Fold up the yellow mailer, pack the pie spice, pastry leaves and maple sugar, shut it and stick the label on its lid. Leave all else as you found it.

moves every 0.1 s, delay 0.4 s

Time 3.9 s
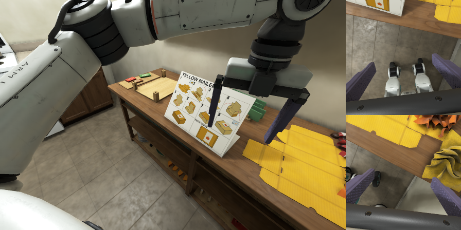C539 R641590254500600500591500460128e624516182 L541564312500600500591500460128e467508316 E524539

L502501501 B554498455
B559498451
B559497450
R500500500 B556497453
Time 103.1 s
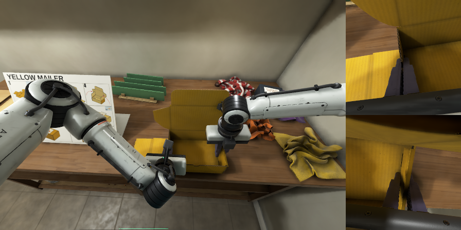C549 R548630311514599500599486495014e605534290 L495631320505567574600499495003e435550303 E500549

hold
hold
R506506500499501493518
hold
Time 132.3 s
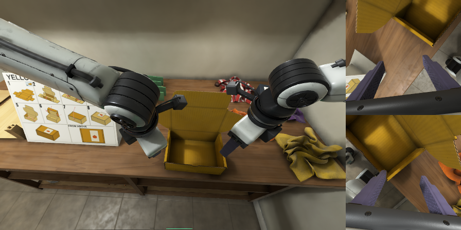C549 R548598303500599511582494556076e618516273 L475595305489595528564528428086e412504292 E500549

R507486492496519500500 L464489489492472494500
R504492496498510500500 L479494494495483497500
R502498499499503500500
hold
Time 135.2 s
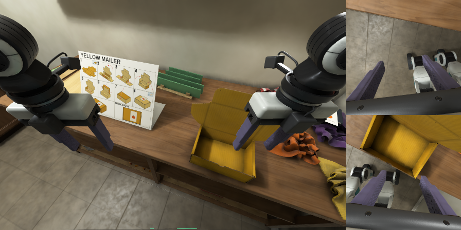C549 R554584295500600500600500500076e624513263 L443585295499600500600501500086e377512268 E500549

R499500500 B482499581
B482499582
B482498583
B482498583
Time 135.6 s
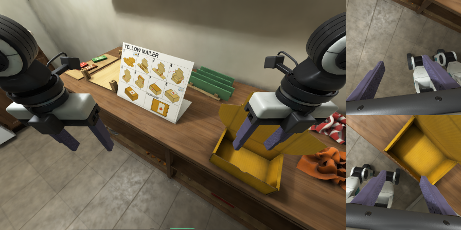C549 R554584295500600500600500500076e624513263 L443585295499600500600501500086e377512269 E500549

B482499584
B482499583
B482499582
B482499580
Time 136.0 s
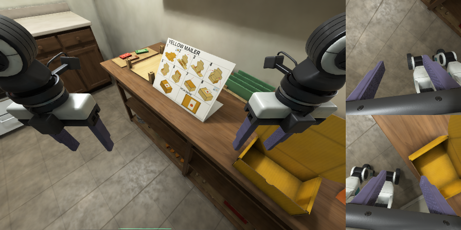C549 R554584295501600500600499500076e624513263 L443585295499600500600501500086e377512269 E500549

B483498578
B484498575
B484499572
B485500569
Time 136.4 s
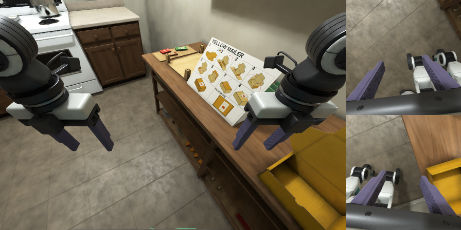C549 R554584295501600500600499500076e624513263 L443585295499600500600501500086e377512269 E500549

B486499565
B487499560
B488499554
B489500549
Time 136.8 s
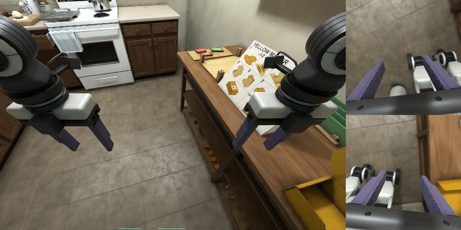C549 R554585295501600500600499500076e624513264 L443585295499600500600501500086e377512268 E500549

B491500544
R501500500 B492500538
R501500500 B493500532
B494500526
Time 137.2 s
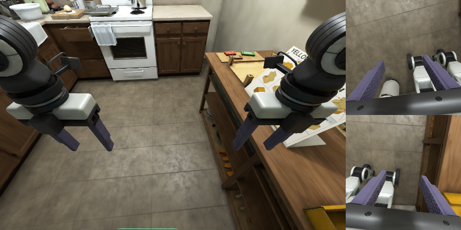C549 R554584295501600500600499500076e623513265 L443585295499600500600501500086e376512267 E500549

B496500519
L501500501 B497500512
R501500500
B502500501
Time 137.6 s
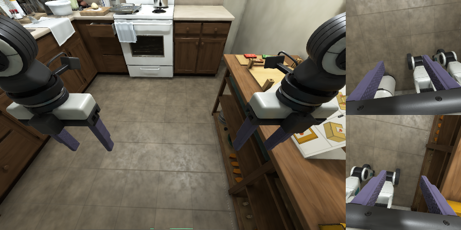C549 R554584295501600500600499500076e623513265 L443585295499600500600501500086e376512266 E500549

B506500500
B511500500
B516500500
B521500500
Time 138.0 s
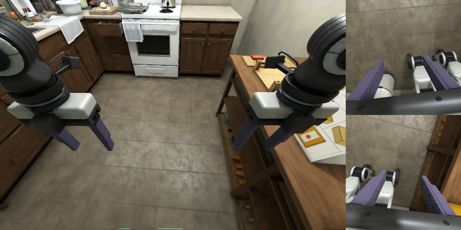C549 R554584295501600500600499500076e623513266 L444585295499600500600501500086e376512264 E500549

B526500500
B530500500
B535500500
B539500501
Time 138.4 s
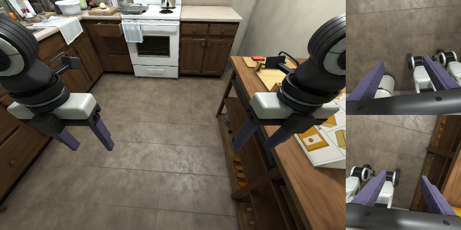C549 R554584295500600500600500500076e623513265 L444585295499600500600501500086e376512263 E500549

B543500501
B547500500
B551500500
B554500500
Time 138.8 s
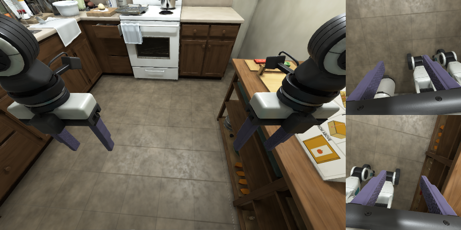C549 R554584295500600500600500500076e623513264 L444585295499600500600501500086e376512263 E500549

B557500500
B561500500
B564500500
B566500500
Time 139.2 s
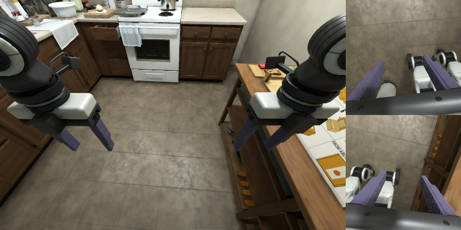C549 R554584295500600500600500500076e623513263 L444585295499600500600501500086e376512262 E500549

B568500501
B569500501
B571500500
B573500500
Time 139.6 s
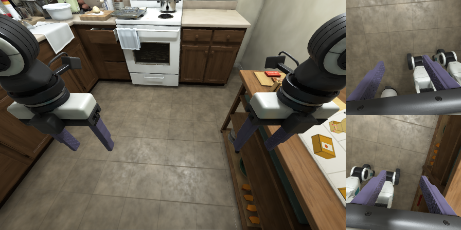C549 R554584295500600500600500500076e623513262 L444585295499600500600501500086e376512261 E500549

B574500500
B574500500
B574500500
B573500501
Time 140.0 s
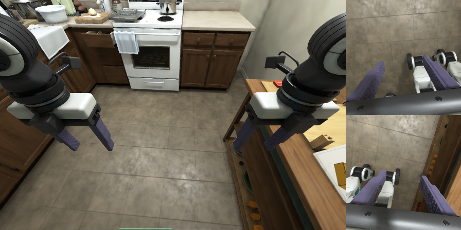C549 R554584295500600500600500500076e623513262 L444585295499600500600501500086e376512260 E500549

B573500501
B573500500
B572500500
B570500500
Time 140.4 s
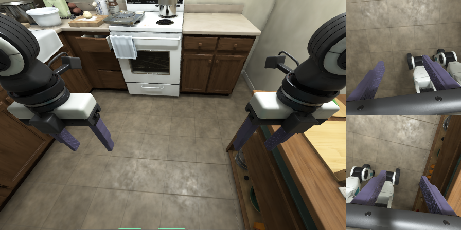C549 R554584295500600500600500500076e623513262 L444585295499600500600501500086e376512260 E500549

B568500500
B566500500
B564500501
B561500501
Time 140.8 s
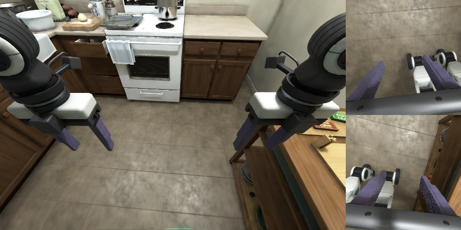C549 R554584295500600500600500500076e623513262 L444585295499600500600501500086e376512260 E500549

B558500500
B555500500
B551500500
B547500500
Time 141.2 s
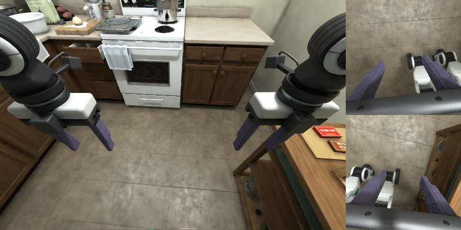C549 R554584295500600500600500500076e623513266 L444585295499600500600501500086e376512264 E500549

B544500500
B540500500
B535500500
B531500500
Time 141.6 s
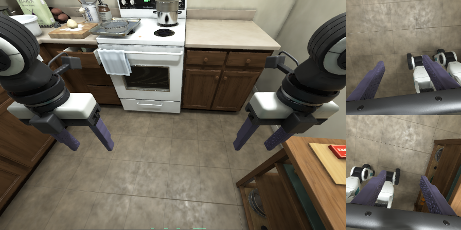C549 R554584295500600500600500500076e623513263 L444585295499600500600501500086e376512262 E500549

R500500499 B526500500
B522500500
B517500501
B512500501
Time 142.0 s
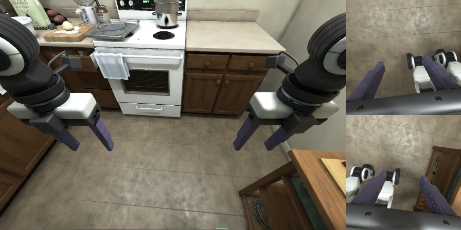C549 R554584295500600500600500500076e623513264 L444585295499600500600501500086e376512263 E500549

B507500500
B503500499
B502500495
B505500489
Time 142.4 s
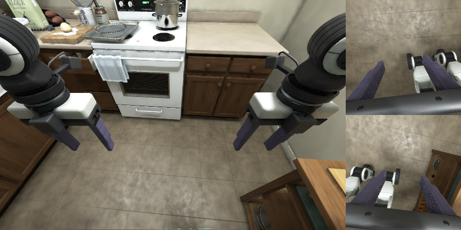C549 R554584295500600500600500500076e623513265 L444585295499600500600501500086e376512264 E500549

B509500481
B512500474
B515499467
L501500500 B519499460
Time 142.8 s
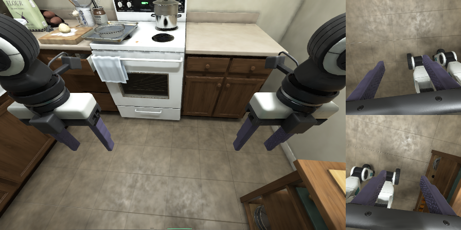C549 R554584295500600500600500500076e623513266 L444585295499600500600501500086e376512265 E500549

R501500500 B522499454
B524499449
B526499443
B529499438
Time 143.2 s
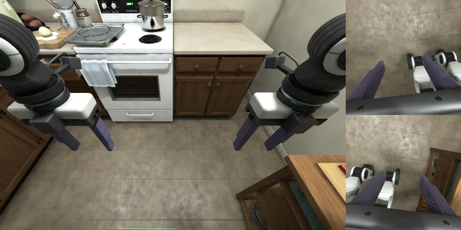C549 R554584295500600500600500500076e622513267 L444585295499600500600501500086e375512262 E500549

B531498433
R501501500 B533497429
B534497426
B535498423
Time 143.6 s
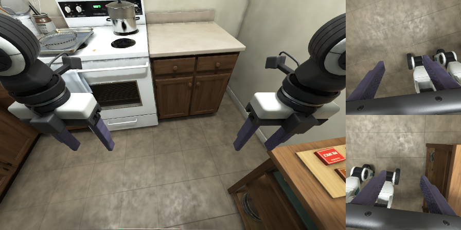C549 R554584295500600500600500500076e622513267 L444585295499600500600501500086e375512260 E500549

B537498420
L500500501 B538497418
L501500501 B538497417
B538497417
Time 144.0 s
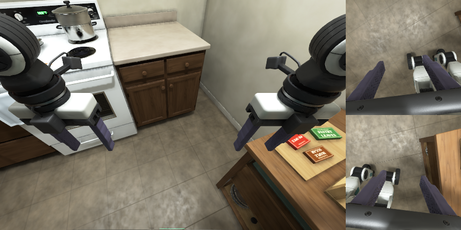C549 R554585295500600500600500500076e623514265 L444585295499600500600501500086e376512265 E500549

B538497417
B538497418
B538497419
B537497421
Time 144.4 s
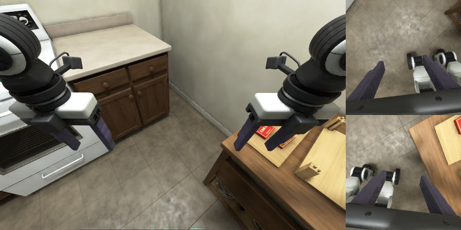C549 R554585295500600500600500500076e621514267 L444585295499600500600501500086e374512259 E500549

B535498424
B533498427
B532498431
B530498435
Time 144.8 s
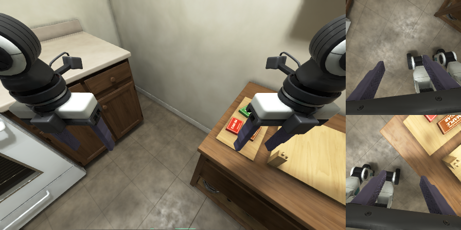C549 R554584295500600500600500500076e622514267 L444585295499600500600501500086e375512259 E500549

B528498440
B525499445
B522499451
R499499500 B520499457
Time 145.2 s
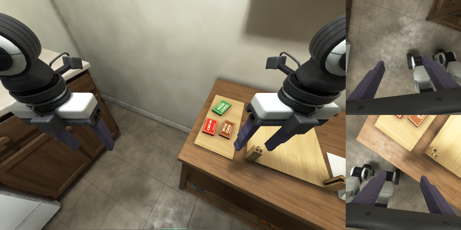C549 R554585295500600500600500500076e622514267 L444585295499600500600501500086e375512260 E500549

B517499464
L499500500 B514500470
L499500499 B510500477
B507500484
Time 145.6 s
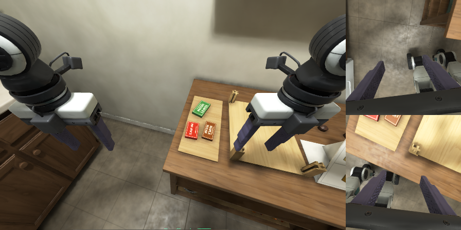C549 R554584295500600500600500500076e622514266 L444585295499600500600501500086e375512262 E500549

R499500500 B504500491
hold
hold
hold
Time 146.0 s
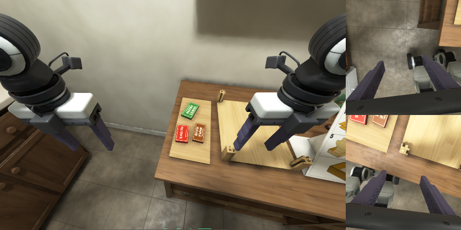C549 R554584295500600500600500500076e623513266 L444585295499600500600501500086e376512263 E500549

hold
L500500500
hold
hold
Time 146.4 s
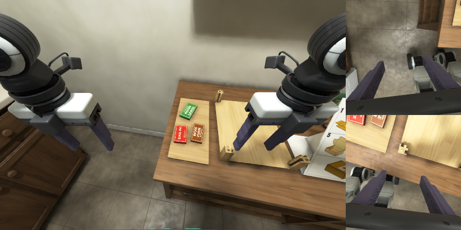C549 R554584295500600500600500500076e623513266 L444585295499600500600501500086e376512265 E500549

L515505509500501500482
L531511518500502500500
L542514524500502500500
L547516528500502499500
L549517529501503499500e547498539
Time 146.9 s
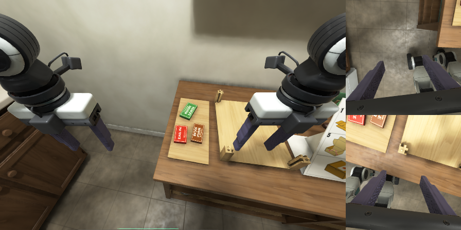C549 R554584295500600500600500500076e623513266 L444585295499600500600501500086e376512265 E500549

L550517529501503499500e548500534
L550517529501503499500
L550517529501503499500
L550517530501504499500
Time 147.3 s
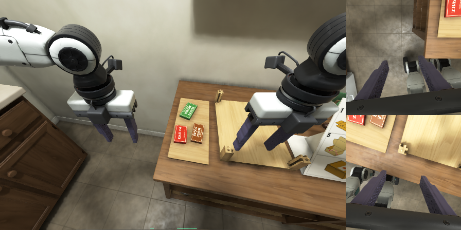C549 R554584295501600500600499500076e623513266 L463592306499600499600501497068e391510281 E500549

L549518530501504499500
L546523529e548519514
L542529529e546523510
L533532525e538524506
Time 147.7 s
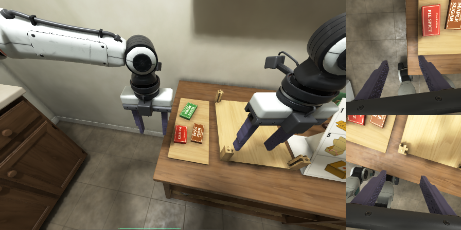C549 R554584295501600500600499500076e623513266 L484599319499600499600501492068e413512296 E500549

L522530520
L511518512
L503506505
L499501502501501499500
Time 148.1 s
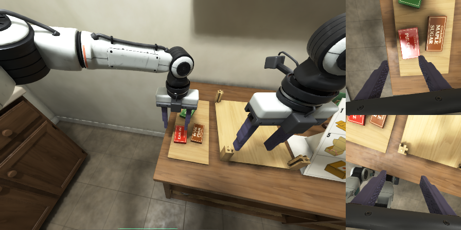C549 R554584295501600500600499500076e622513266 L505612332499600499599501489068e439524303 E500549

L499500501
hold
hold
hold
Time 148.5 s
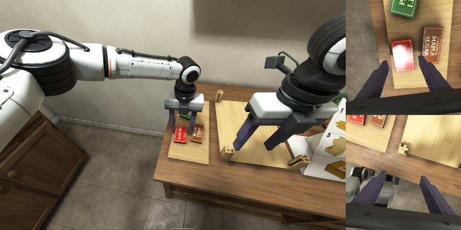C549 R554584295500600500600500500076e623513266 L508617335499600500599501489068e444528303 E500549

hold
L500499500
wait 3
L500517500
L500532500
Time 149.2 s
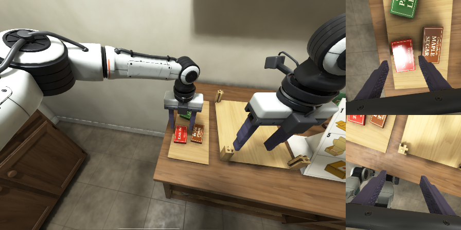C549 R554584295500600500600500500076e623513266 L508616335500600500599500488068e443528303 E500549

L500532500
L500523501
L500516501e502507500
L500511500e503503500
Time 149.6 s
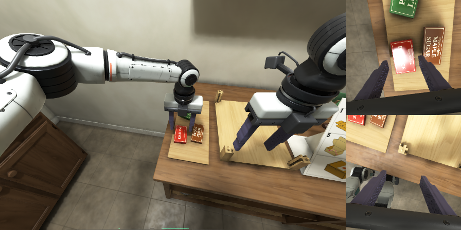C549 R554584295500600500600500500076e623513266 L508621335500600500599500488068e443530304 E500549

L500505500
hold
hold
L500500500500500500474
